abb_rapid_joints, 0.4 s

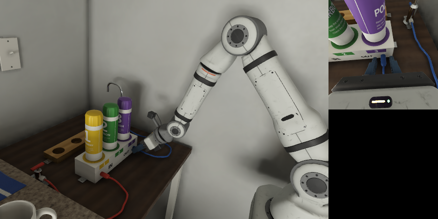R joints 13 38 123 -20 -27 9, 638 -95 32, 71 0 -71, 0 -100 -1, 36. Torso joints 489. Base. Camera 254 598 562, 35 -85 -40, -89 -43 13
MoveAbsJ [12.8,38.4,123.2,-20.1,-27.4,9.3], vmax, fine, tool0;
g_MoveTo 35.8;
Set_torso [488.6];
Set_base [0.0,0.0,0.0];

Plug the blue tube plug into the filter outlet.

MoveAbsJ [11.7,30.6,128.1,-20.4,-24.6,10.7], vmax, fine, tool0;
g_MoveTo 48.8;
Set_base [0.2,0.0,0.0];
